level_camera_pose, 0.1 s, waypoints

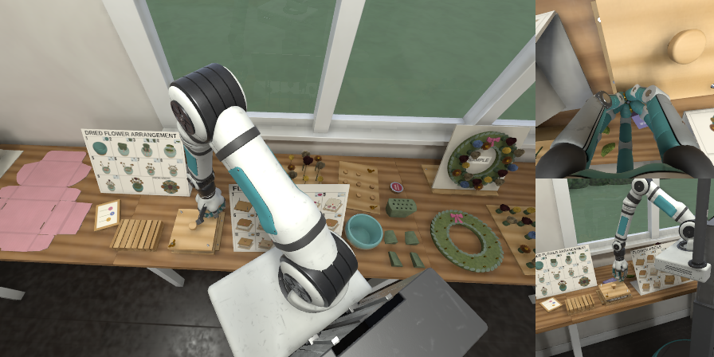R -215 865 442, -1 100 0, -43 -1 91, 7, tips 0 -8 147, 14 -5 146, 10 13 146, -4 9 147, -9 -1 147. Base. Camera 943, 0 82 58, 100 0 0
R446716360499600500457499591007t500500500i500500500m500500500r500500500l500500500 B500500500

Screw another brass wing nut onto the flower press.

R446716360500600501514499599000t500513492i485507491m489485489r511483487l518504488 B500500501
